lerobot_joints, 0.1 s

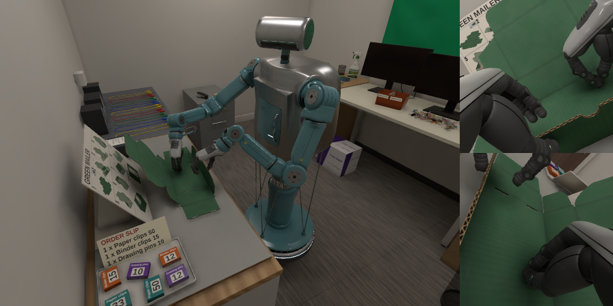R joints 56 15 -46 72 58 -66 -28, 576 -45 828, 0 1 -100, 47 88 1, 0, tips 14 45 123, 22 49 125, 5 49 124. L joints 26 12 -36 119 -5 -84 48, 502 71 878, 21 -20 -96, -98 -10 -19, 34, tips 15 -16 124, 21 -63 126, 4 -67 126. Torso joints 282. Base. Camera 719 895 1493, -33 -78 -54, -92 40 -1
{"right_j1.pos": 56.0, "right_j2.pos": 14.7, "right_j3.pos": -45.9, "right_j4.pos": 72.2, "right_j5.pos": 58.2, "right_j6.pos": -66.1, "right_j7.pos": -27.6, "right_grip.pos": 0, "right_thumb_x.pos": 13.6, "right_thumb_y.pos": 45.2, "right_thumb_z.pos": 122.7, "right_index_x.pos": 21.6, "right_index_y.pos": 48.6, "right_index_z.pos": 124.6, "right_middle_x.pos": 4.6, "right_middle_y.pos": 48.5, "right_middle_z.pos": 124.3, "left_j1.pos": 26.1, "left_j2.pos": 11.6, "left_j3.pos": -35.8, "left_j4.pos": 119.4, "left_j5.pos": -4.8, "left_j6.pos": -83.7, "left_j7.pos": 48.0, "left_grip.pos": 35, "left_thumb_x.pos": 14.7, "left_thumb_y.pos": -16.1, "left_thumb_z.pos": 124.3, "left_index_x.pos": 20.7, "left_index_y.pos": -62.8, "left_index_z.pos": 125.9, "left_middle_x.pos": 4.0, "left_middle_y.pos": -66.8, "left_middle_z.pos": 125.5, "t1.pos": 281.8, "forward.pos": 0.0, "left.pos": 0.0, "turn_left.pos": 0.0}

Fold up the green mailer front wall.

{"right_j1.pos": 55.6, "right_j2.pos": 14.6, "right_j3.pos": -46.3, "right_j4.pos": 71.3, "right_j5.pos": 58.0, "right_j6.pos": -65.9, "right_j7.pos": -28.1, "right_grip.pos": 0, "right_thumb_x.pos": 18.7, "right_thumb_y.pos": 69.1, "right_thumb_z.pos": 110.8, "right_index_x.pos": 19.0, "right_index_y.pos": 32.3, "right_index_z.pos": 116.2, "right_middle_x.pos": 4.9, "right_middle_y.pos": 41.3, "right_middle_z.pos": 120.5, "left_j1.pos": 26.4, "left_j2.pos": 12.7, "left_j3.pos": -33.4, "left_j4.pos": 119.0, "left_j5.pos": 3.9, "left_j6.pos": -85.0, "left_j7.pos": 50.6, "left_grip.pos": 29, "left_thumb_x.pos": 15.2, "left_thumb_y.pos": -17.3, "left_thumb_z.pos": 124.2, "left_index_x.pos": 20.6, "left_index_y.pos": -56.3, "left_index_z.pos": 125.4, "left_middle_x.pos": 4.0, "left_middle_y.pos": -61.8, "left_middle_z.pos": 125.5, "t1.pos": 281.5, "forward.pos": 0.1, "left.pos": 0.0, "turn_left.pos": 0.0}
